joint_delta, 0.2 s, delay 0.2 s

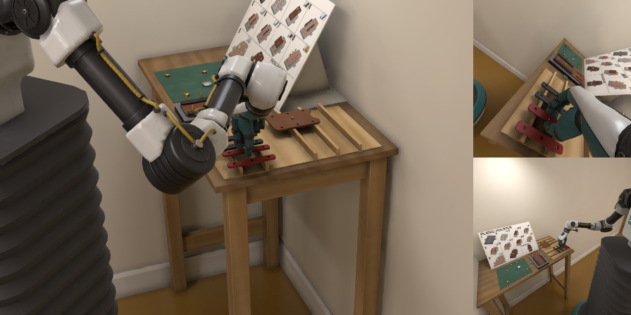R joints -5 43 110 65 -69 -37, 396 -329 34, 0 0 -100, 67 74 0, 12, tips 14 32 124, 24 59 126, 6 59 126, -10 40 61, -21 39 55. Torso joints 438. Base. Camera -885 -1052 851, 75 44 -50, 48 -87 -4

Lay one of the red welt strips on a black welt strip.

R580422525434392543488t501508498i499495499m500496499r500501497l500501497
